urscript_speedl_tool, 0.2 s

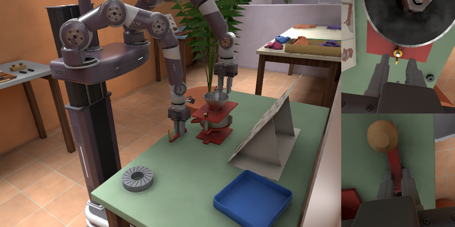R 18 607 1024, 1 100 -1, -82 2 57, 15. L 232 430 1089, 0 100 -1, -83 0 56, 29. Base. Camera 622, -2 44 90, 100 4 0

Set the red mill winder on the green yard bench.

speedl(in_tool([-0.001, 0.000, -0.009, -0.02, 0.00, 0.00]), a=5) # right
rq_move(168) # right
speedl(in_tool([0.000, -0.002, 0.001, 0.00, 0.00, 0.00]), a=5) # left
rq_move(175) # left
set_base([0.000, 0.000, 0.00])
